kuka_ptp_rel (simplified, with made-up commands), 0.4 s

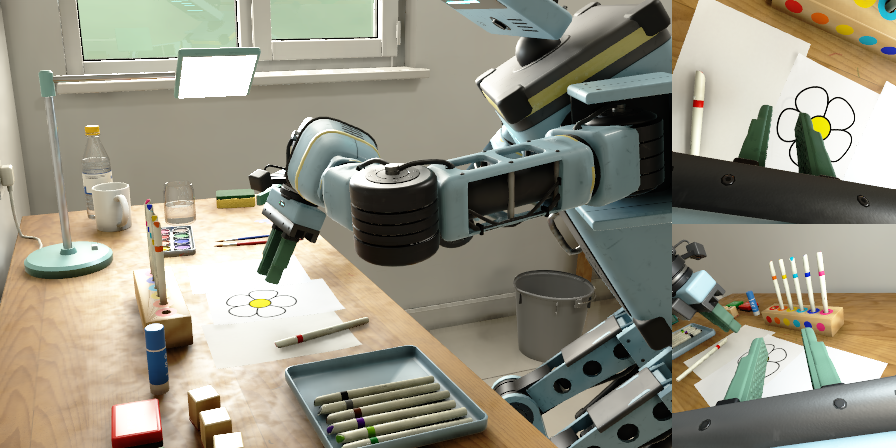R joints 61 18 -16 100 -93 54 -48, 600 -67 128, 41 91 -6, 91 -41 -1, 34. L joints 116 35 -83 110 60 -98 -76, 562 172 79, 37 18 -91, 54 -84 5, 24. Torso joints 291. Base. Camera 363 1164 461, 9 -95 -29, -100 -9 -1

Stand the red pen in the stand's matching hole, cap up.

R: PTP_REL {A1 -0.05, A2 -0.01, A3 0.02, A4 -0.10, A5 0.09, A6 0.00, A7 -0.14}
L: PTP_REL {A1 -4.98, A2 11.30, A3 5.19, A4 3.65, A5 17.47, A6 1.54, A7 -2.43}
